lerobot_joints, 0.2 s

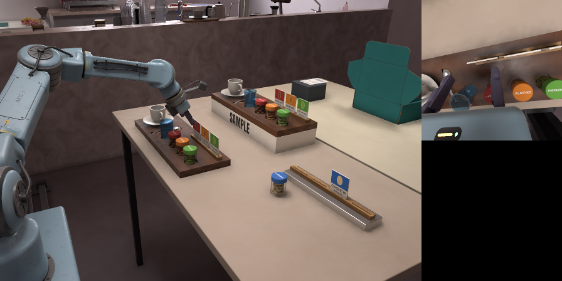R joints -75 69 -73 83 54 55 161, 612 384 105, 50 1 -86, 2 -100 0, 72. Torso joints 527. Base. Camera 178 -633 542, 40 81 -42, 89 -45 0
{"j1.pos": -75.0, "j2.pos": 68.6, "j3.pos": -73.4, "j4.pos": 83.1, "j5.pos": 54.0, "j6.pos": 54.9, "j7.pos": 161.1, "grip.pos": 100, "t1.pos": 527.0, "forward.pos": 0.0, "left.pos": 0.0, "turn_left.pos": 0.0}

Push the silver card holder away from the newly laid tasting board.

{"j1.pos": -75.2, "j2.pos": 65.2, "j3.pos": -74.9, "j4.pos": 84.0, "j5.pos": 50.7, "j6.pos": 57.0, "j7.pos": 159.9, "grip.pos": 100, "t1.pos": 527.0, "forward.pos": 0.0, "left.pos": 0.1, "turn_left.pos": 0.0}
